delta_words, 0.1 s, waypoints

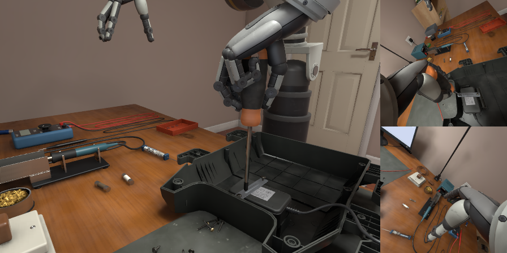R -127 -27 537, 0 100 0, -77 0 -63, 81, tips 13 -10 103, 18 89 104, 3 90 105, -11 90 102, -24 88 86. L 82 64 308, 12 99 11, 94 -8 -32, 20, tips 12 -23 104, 20 -54 105, 5 -56 104, -9 -36 47, -18 -35 43. Camera 254, 0 30 95, 100 -1 0

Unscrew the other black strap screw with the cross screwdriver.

R down 1 tipaway 0 L right 3 away 2 cw 37 close 15t503479493i499507497m500507497r500500500l501501500
